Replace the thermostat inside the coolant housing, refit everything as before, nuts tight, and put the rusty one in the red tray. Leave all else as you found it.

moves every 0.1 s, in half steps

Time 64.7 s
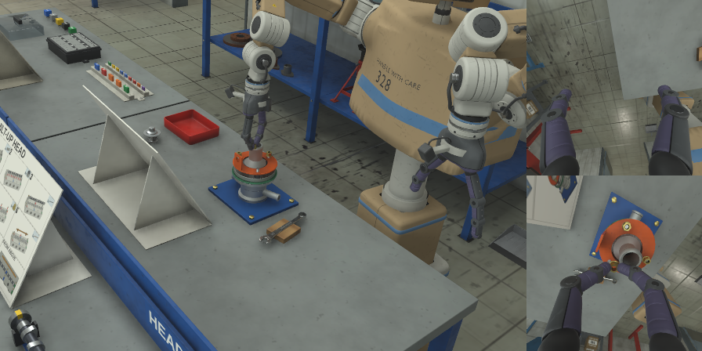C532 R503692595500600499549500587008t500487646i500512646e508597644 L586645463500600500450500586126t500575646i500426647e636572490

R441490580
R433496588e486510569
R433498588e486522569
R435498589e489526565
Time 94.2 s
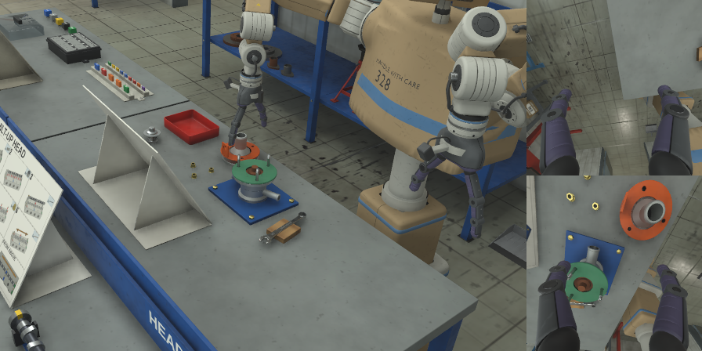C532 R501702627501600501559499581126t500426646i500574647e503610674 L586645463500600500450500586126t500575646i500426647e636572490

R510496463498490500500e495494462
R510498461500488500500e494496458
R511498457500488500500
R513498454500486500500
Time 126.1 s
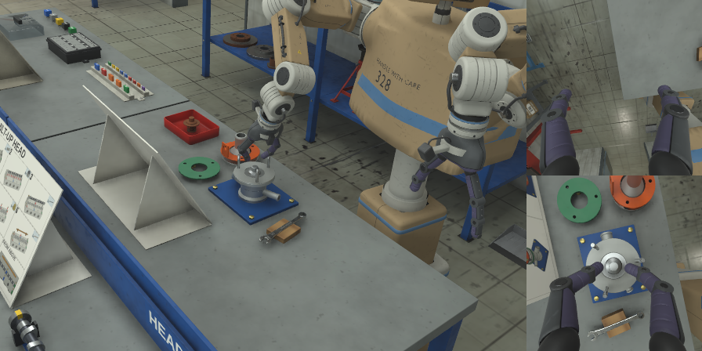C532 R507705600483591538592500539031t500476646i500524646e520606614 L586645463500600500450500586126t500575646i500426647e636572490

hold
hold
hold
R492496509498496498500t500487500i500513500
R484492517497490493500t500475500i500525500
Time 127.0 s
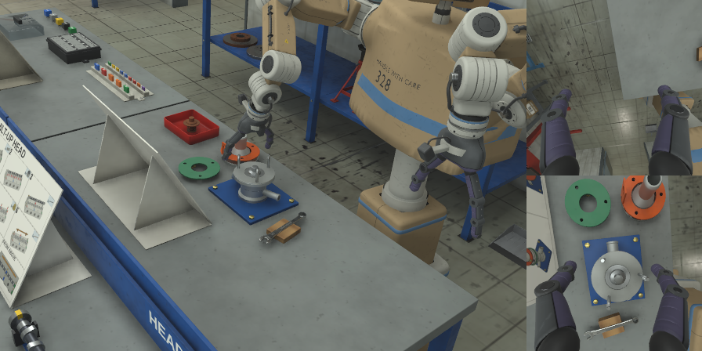C532 R499704605486593533586495551121t500431647i500569647e514603624 L586645463500600500450500586126t500575646i500426647e636572490

R465500532492480488500e468506555
R465500532492482490500t500498499e473508552
R467500530491482492500e475510552
R470500529493484493500e481508545
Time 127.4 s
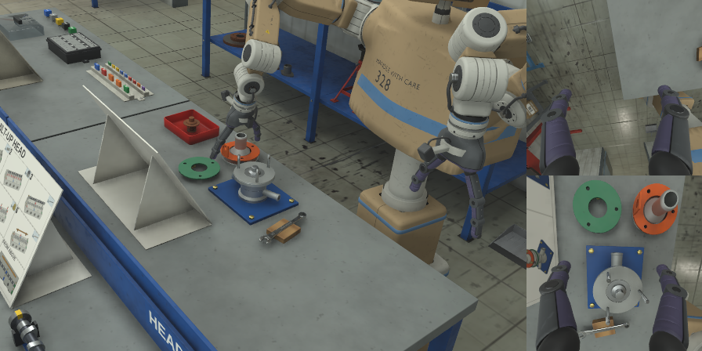C532 R492705611489596526577492563126t500426646i500573647e508605636 L586645463500600500450500586126t500575646i500426647e636572490

R472500525493484493500e484510540
R471500525493484494500e485510542
R472500525493486494500e488510538
R472498525493486494500e488514538
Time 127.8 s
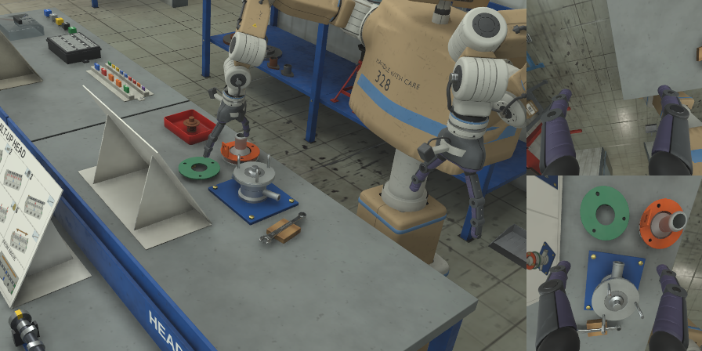C532 R486705616492598520569491572126t500425646i500573647e505606645 L586645463500600500450500586126t500575646i500426647e636572490

R472498525493484494500e488516538
R472500527493484494500
R468502528491482494500
R466500528491482494500e495512536
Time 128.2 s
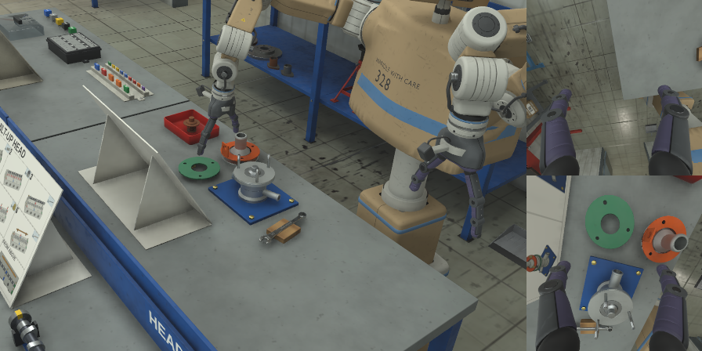C532 R479706621495599514560492580126t500425646i500574647e503608653 L586645463500600500450500586126t500575646i500426647e636572490

R463500531489480494500e494518540
R463502533489478494500e494524540
R460504535489478494500e495524534
R463510533491478496500e496524522
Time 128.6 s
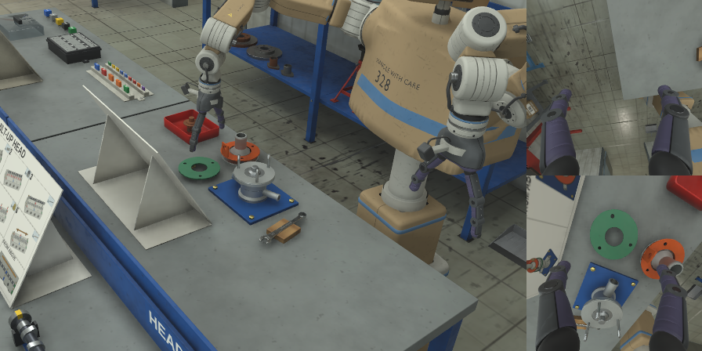C532 R471707627498600505546496589126t500425646i500574647e502612662 L586645463500600500450500586126t500575646i500426647e636572490

R470522527493482496500e495530513
R478540520492486498500e495540505
R487564512e495550493
R497580505498498500500
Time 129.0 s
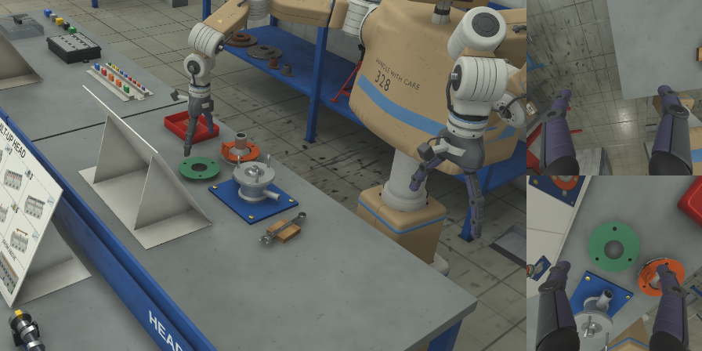C532 R466716631500600501537499593126t500425646i500574647e501620664 L586645463500600500450500586126t500575646i500426647e636572490

R502568502
R504546501500500502500
R504524501
hold
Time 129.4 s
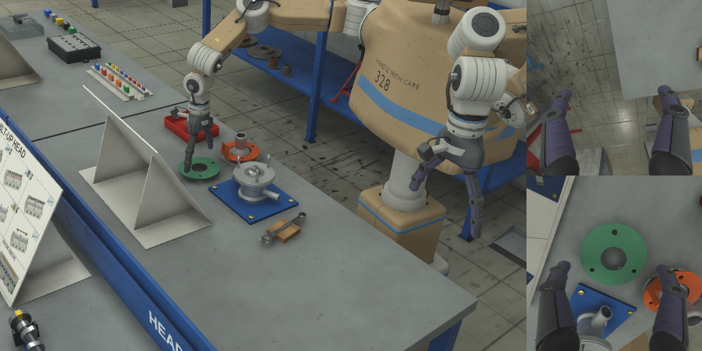C532 R466727631501600501537499593126t500425646i500574647e500627662 L586645463500600500450500586126t500575646i500426647e636572490

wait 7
R504496501
hold
hold
R502498500
hold
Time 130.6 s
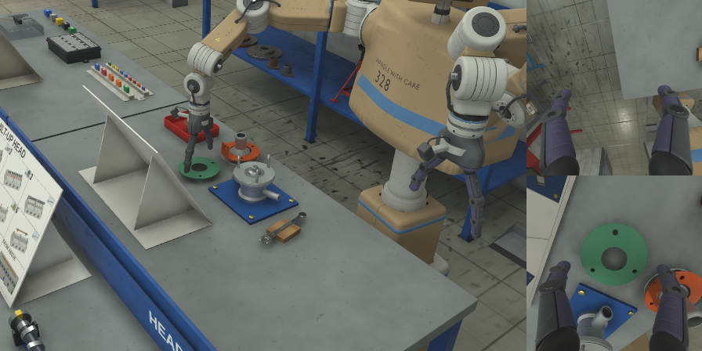C532 R465727631500600500537500593126t500425646i500574647e500627662 L586645463500600500450500586126t500575646i500426647e636572490

R504500501
R504516501
R504532503500502500500
R502538502
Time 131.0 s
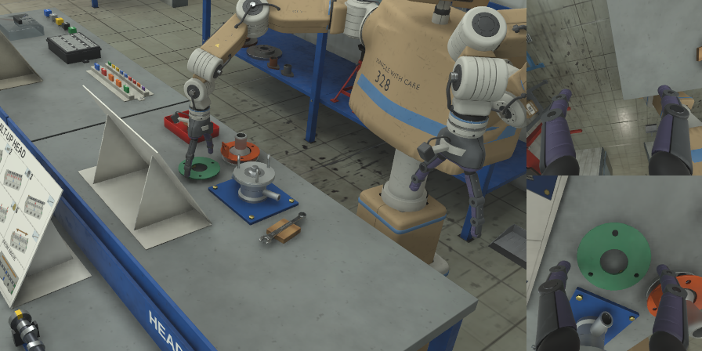C532 R466732631501600501538499593126t500425646i500574647e500630661 L586645463500600500450500586126t500575646i500426647e636572490

R502532502
R502516500
R504504501
R504498501
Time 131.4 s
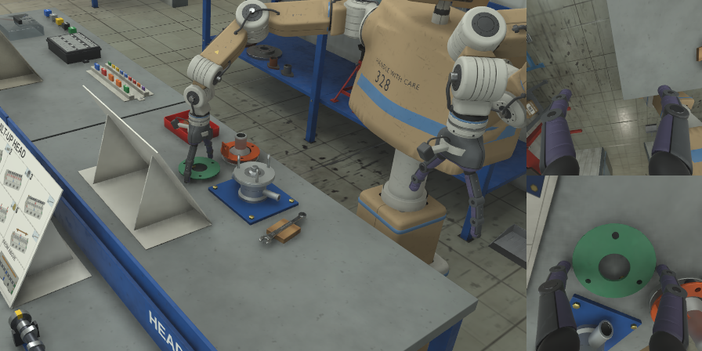C532 R466736631500600501538499593126t500425646i500574647e500633659 L586645463500600500450500586126t500575646i500426647e636572490

hold
hold
Rt500512500i500489500
Rt500513500
Rt500510500i500490500
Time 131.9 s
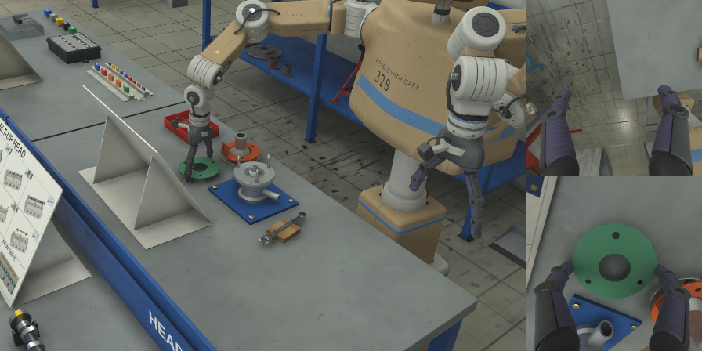C532 R466736631500600501538499593119t500433645i500568646e500633659 L586645463500600500450500586126t500575646i500426647e636572490

Rt500501502i500495503
Rt500506504i500485506
Rt500511504i500478506
R502484500t500512503
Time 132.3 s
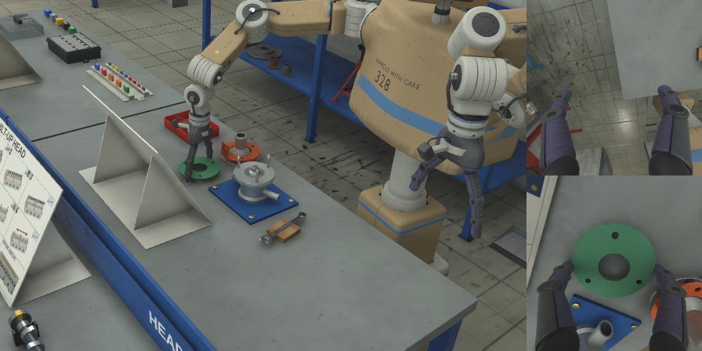C532 R466735631500600501538499593117t500432647i500566648e500633659 L586645463500600500450500586126t500575646i500426647e636572490

R502466500t500514502i500479503
R502438502
R504414503
R508402500
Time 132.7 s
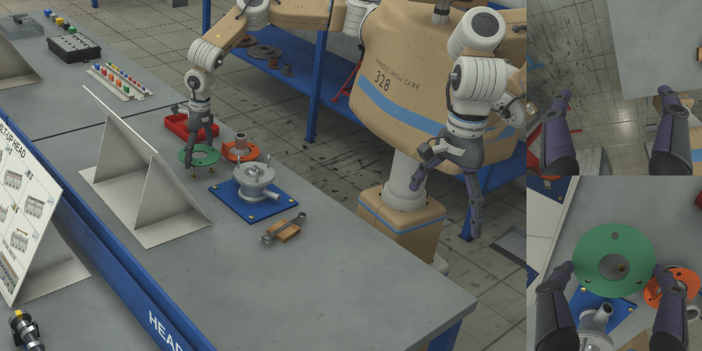C532 R466722631500600500538500593117t500432647i500566648e500625663 L586645463500600500450500586126t500575646i500426647e636572490

R514400493
R531418480
R552440464
R572458449
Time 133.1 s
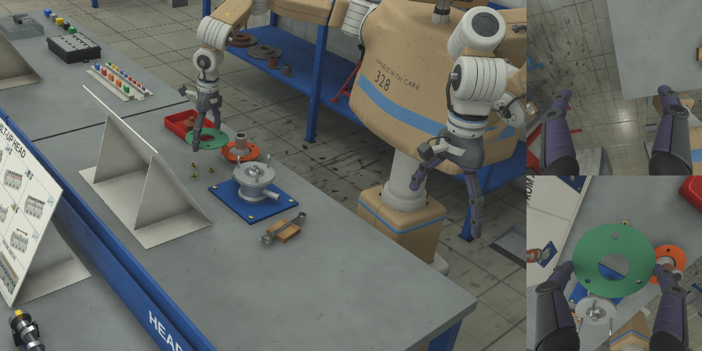C532 R473707625499600500538500593117t500433647i500566648e501615666 L586645463500600500450500586126t500575646i500426647e636572490

R581468441
R586474438
R588476438e502478458
R588478438498498498500e504478448
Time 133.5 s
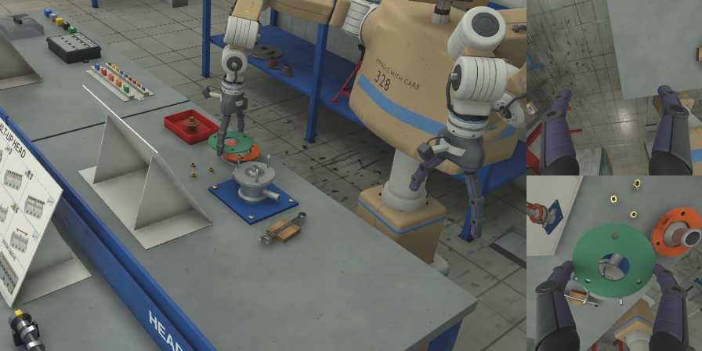C532 R491701612499600501538500593117t500433647i500566648e502611661 L586645463500600500450500586126t500575646i500426647e636572490

R584478439e507480446
R574484448e506490448
R559498461e503506456
R540516475e501516465
